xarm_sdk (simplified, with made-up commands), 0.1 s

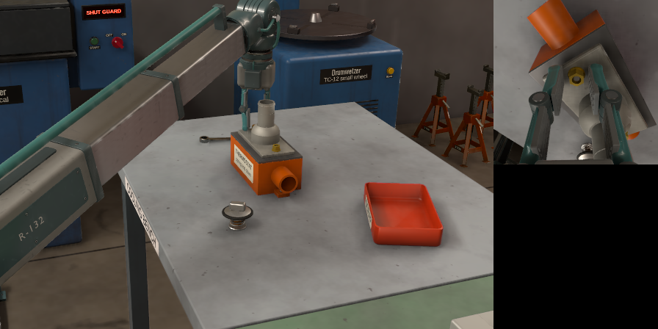R 701 540 97, 0 0 -100, 86 -50 0, 25. Base. Camera 197 -816 635, 31 86 -40, 94 -33 2
arm.set_servo_cartesian([700.7, 540.3, 97.2, -179.9, 0.0, 59.9])
arm.set_gripper_position(223)
base.move(0.0, 0.0, 0.0)

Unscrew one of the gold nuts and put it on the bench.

arm.set_servo_cartesian([700.7, 540.1, 97.2, -179.9, 0.0, 60.1])
base.move(0.0, -0.3, 0.0)
